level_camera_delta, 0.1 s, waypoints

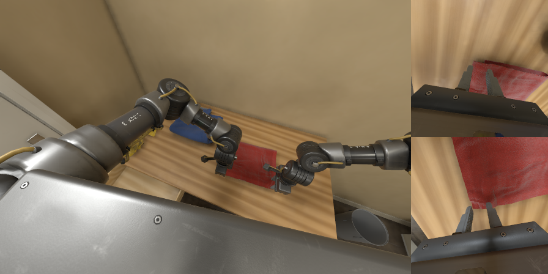R 334 683 185, 3 100 9, 30 -9 95, 31. L 84 683 262, 4 100 9, 29 -10 95, 30. Base. Head 12 56. Camera 1535, 0 83 56, 100 0 0

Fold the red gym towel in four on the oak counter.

R497504492 L499504495500500500500 B500500499 E500499
